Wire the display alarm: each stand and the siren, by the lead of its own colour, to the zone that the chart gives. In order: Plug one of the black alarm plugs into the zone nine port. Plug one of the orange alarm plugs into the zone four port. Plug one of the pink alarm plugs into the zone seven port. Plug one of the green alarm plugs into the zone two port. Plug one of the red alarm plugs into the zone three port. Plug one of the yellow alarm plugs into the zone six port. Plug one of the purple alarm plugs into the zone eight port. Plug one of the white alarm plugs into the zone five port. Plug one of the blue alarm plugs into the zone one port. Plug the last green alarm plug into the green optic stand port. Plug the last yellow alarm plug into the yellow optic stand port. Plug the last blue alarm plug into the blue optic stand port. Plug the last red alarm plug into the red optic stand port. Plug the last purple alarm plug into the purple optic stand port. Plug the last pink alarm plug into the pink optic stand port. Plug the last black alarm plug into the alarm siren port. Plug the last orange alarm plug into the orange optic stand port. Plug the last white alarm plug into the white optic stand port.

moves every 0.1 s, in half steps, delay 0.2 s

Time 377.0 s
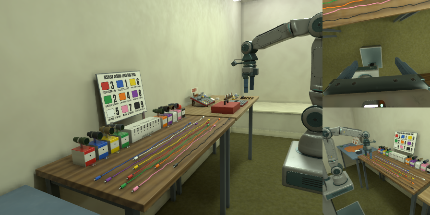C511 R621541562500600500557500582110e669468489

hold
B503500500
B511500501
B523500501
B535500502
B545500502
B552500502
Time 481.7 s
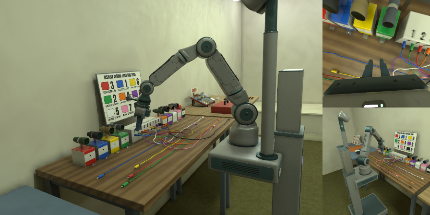C511 R464582541472596506519500598019e556481538

R494502380499450504500
R493500379499450504500
R493502377497450503500
R493504377497450501500
R494502375497450501500
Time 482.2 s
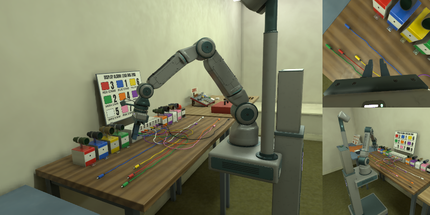C511 R462583504471595491469500595019e552483533

R494502373497452503500
R493506377497456503500
R495514378497460501500
R496528389497464501500
R498544406499470502500
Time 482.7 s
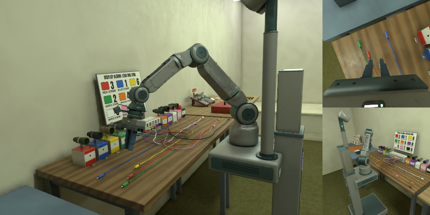C511 R461584470477594477430500572019e542491527

R497546434499480502500
R499540460497490501500
R501528479
R501516490
R502508494
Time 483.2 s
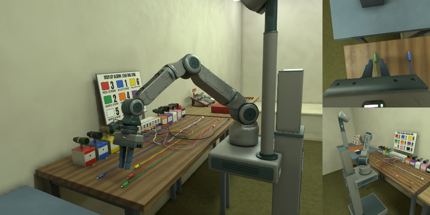C511 R460594449482594472416500554019e532503517

hold
hold
hold
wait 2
R498522499
R498544499
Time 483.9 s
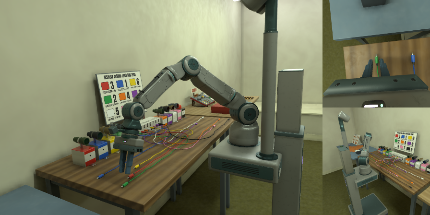C511 R460597447482594471415500553019e531504516

R498552499502500501500
R500546500
R502532501
R502518501
R502508501
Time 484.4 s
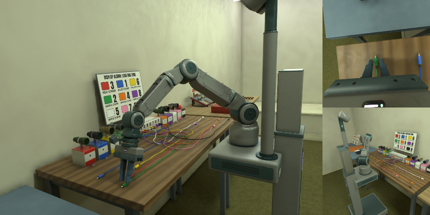C511 R460607446482594472415500553019e528508514

R500502500
hold
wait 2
R500500500500500500480
hold
hold
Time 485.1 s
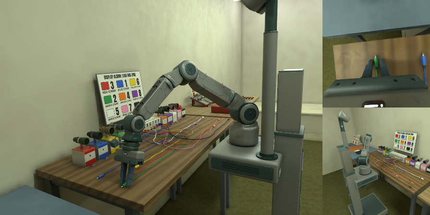C511 R460609446482594471415500553019e527510514

hold
R500488500
R500468500
R499438508500504500500
R501412522500510500500
